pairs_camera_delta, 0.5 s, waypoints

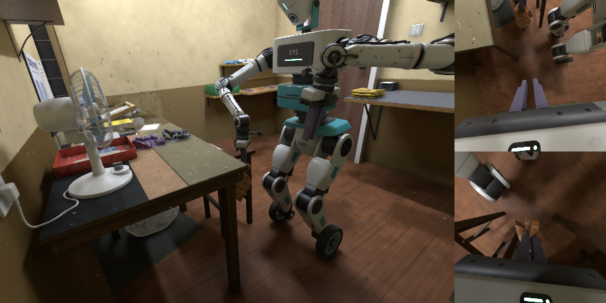R 92 86 1174, 6 93 37, -30 37 -88, 5. L 282 -54 748, -6 85 52, 85 -23 48, 16. Base. Camera 1134, -6 -92 -38

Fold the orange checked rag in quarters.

R: position x=-6 y=-94 z=-37 rotation rx=-2.4 ry=+8.2 rz=+4.3 grip=-1 | L: position x=+0 y=+0 z=-1 | base forward=+0 left=+0 turn_left=+0.0
